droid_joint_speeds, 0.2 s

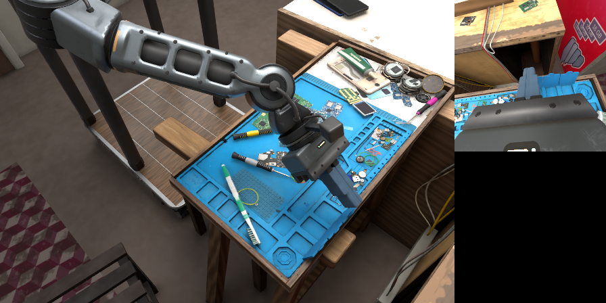R joints 70 92 -108 105 37 -37 -113, 956 -205 88, 79 0 -61, 0 -100 0, 0. Torso joints 179. Camera 1038 -513 585, -48 39 -79, 71 70 -9

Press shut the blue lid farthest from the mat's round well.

[-0.29, -0.05, -0.06, -0.46, 0.12, 0.17, -0.10, 1.00, 0.000]
